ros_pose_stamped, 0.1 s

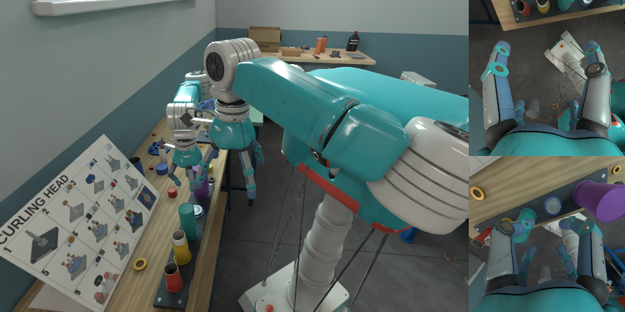R 435 -238 180, 0 1 -100, -97 23 1, 54, tips 0 -34 123, 33 0 123, 0 33 123, -34 0 123. L 418 -23 356, 0 0 -100, -1 -100 0, 126, tips 0 73 123, 73 0 123, 0 -73 123, -73 0 123. Base. Camera 619 308 663, -44 -70 -57, -85 52 2
right_pose: {position: {x: 0.4353, y: -0.2382, z: 0.1802}, orientation: {x: -0.620, y: 0.785, z: 0.007, w: 0.003}}
right_gripper: {position: 0.0537}
right_thumb: {thumb_x: 0.0000, thumb_y: -0.0337, thumb_z: 0.1235}
right_index: {index_x: 0.0334, index_y: 0.0000, index_z: 0.1229}
right_middle: {middle_x: 0.0000, middle_y: 0.0335, middle_z: 0.1229}
right_ring: {ring_x: -0.0336, ring_y: 0.0000, ring_z: 0.1232}
left_pose: {position: {x: 0.4179, y: -0.0233, z: 0.3557}, orientation: {x: -1.000, y: 0.003, z: 0.001, w: 0.000}}
left_gripper: {position: 0.1261}
left_thumb: {thumb_x: 0.0000, thumb_y: 0.0727, thumb_z: 0.1231}
left_index: {index_x: 0.0728, index_y: 0.0000, index_z: 0.1231}
left_middle: {middle_x: 0.0000, middle_y: -0.0728, middle_z: 0.1231}
left_ring: {ring_x: -0.0728, ring_y: 0.0000, ring_z: 0.1231}
base: {forward: 0.0000, left: 0.0000, turn_left: 0.000}

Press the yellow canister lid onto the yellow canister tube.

right_pose: {position: {x: 0.4036, y: -0.2830, z: 0.1798}, orientation: {x: -0.570, y: 0.821, z: 0.005, w: -0.001}}
right_gripper: {position: 0.0542}
right_thumb: {thumb_x: 0.0000, thumb_y: -0.0338, thumb_z: 0.1235}
right_index: {index_x: 0.0335, index_y: 0.0000, index_z: 0.1228}
right_middle: {middle_x: 0.0000, middle_y: 0.0336, middle_z: 0.1228}
right_ring: {ring_x: -0.0338, ring_y: 0.0000, ring_z: 0.1231}
left_pose: {position: {x: 0.4176, y: -0.0237, z: 0.3558}, orientation: {x: -1.000, y: 0.003, z: 0.000, w: 0.001}}
